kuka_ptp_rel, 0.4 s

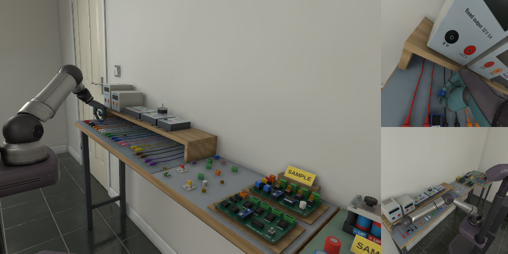R joints -44 59 33 52 -70 79 99, 515 499 22, 5 -3 -100, 94 -33 5, 1, tips 15 36 124, 16 60 125, 7 44 69, -10 40 61, -21 40 55. Torso joints 536. Base. Camera -25 -961 375, 65 72 -24, 75 -66 6

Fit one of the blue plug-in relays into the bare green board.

PTP_REL {A1 0.73, A2 -1.13, A3 0.10, A4 1.58, A5 0.20, A6 -0.27, A7 0.23}
GRIP(0.0)
SET_middle({middle_x 0.1, middle_y 0.1, middle_z -2.9})
SET_ring({ring_x 0.1, ring_y 1.0, ring_z -2.7})
SET_little({little_x -0.8, little_y 0.8, little_z -2.8})
